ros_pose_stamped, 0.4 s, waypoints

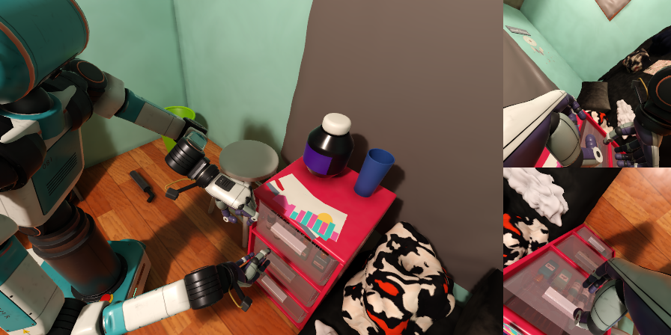R 618 -75 254, 71 71 0, 0 0 -100, 37, tips 14 21 122, 21 74 123, 4 74 123, -12 74 119, -28 76 107. L 551 -59 392, 36 -19 -91, -81 42 -40, 13, tips 18 -26 104, 17 -70 106, 6 -36 86, -9 -31 78, -18 -32 70. Camera 548 -412 904, 3 74 -67, 100 1 5
right_pose: {position: {x: 0.6180, y: -0.0746, z: 0.2542}, orientation: {x: -0.654, y: 0.271, z: -0.272, w: 0.652}}
right_gripper: {position: 0.0374}
right_thumb: {thumb_x: 0.0145, thumb_y: 0.0213, thumb_z: 0.1220}
right_index: {index_x: 0.0213, index_y: 0.0739, index_z: 0.1228}
right_middle: {middle_x: 0.0042, middle_y: 0.0735, middle_z: 0.1231}
right_ring: {ring_x: -0.0124, ring_y: 0.0742, ring_z: 0.1194}
right_little: {little_x: -0.0277, little_y: 0.0760, little_z: 0.1075}
left_pose: {position: {x: 0.5508, y: -0.0587, z: 0.3920}, orientation: {x: -0.508, y: 0.836, z: -0.176, w: 0.108}}
left_gripper: {position: 0.0128}
left_thumb: {thumb_x: 0.0175, thumb_y: -0.0255, thumb_z: 0.1044}
left_index: {index_x: 0.0175, index_y: -0.0703, index_z: 0.1055}
left_middle: {middle_x: 0.0061, middle_y: -0.0363, middle_z: 0.0862}
left_ring: {ring_x: -0.0088, ring_y: -0.0314, ring_z: 0.0784}
left_little: {little_x: -0.0184, little_y: -0.0322, little_z: 0.0705}

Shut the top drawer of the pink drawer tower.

right_pose: {position: {x: 0.6099, y: -0.0824, z: 0.2562}, orientation: {x: -0.653, y: 0.270, z: -0.271, w: 0.654}}
right_gripper: {position: 0.0375}
right_thumb: {thumb_x: 0.0146, thumb_y: 0.0222, thumb_z: 0.1221}
right_index: {index_x: 0.0213, index_y: 0.0745, index_z: 0.1229}
right_middle: {middle_x: 0.0041, middle_y: 0.0734, middle_z: 0.1226}
right_ring: {ring_x: -0.0125, ring_y: 0.0746, ring_z: 0.1195}
right_little: {little_x: -0.0277, little_y: 0.0762, little_z: 0.1070}
left_pose: {position: {x: 0.5509, y: -0.0587, z: 0.3921}, orientation: {x: -0.508, y: 0.836, z: -0.176, w: 0.108}}
left_gripper: {position: 0.0123}
left_thumb: {thumb_x: 0.0175, thumb_y: -0.0260, thumb_z: 0.1044}
left_index: {index_x: 0.0174, index_y: -0.0702, index_z: 0.1055}
left_middle: {middle_x: 0.0060, middle_y: -0.0365, middle_z: 0.0864}
left_ring: {ring_x: -0.0091, ring_y: -0.0314, ring_z: 0.0774}
left_little: {little_x: -0.0182, little_y: -0.0321, little_z: 0.0702}
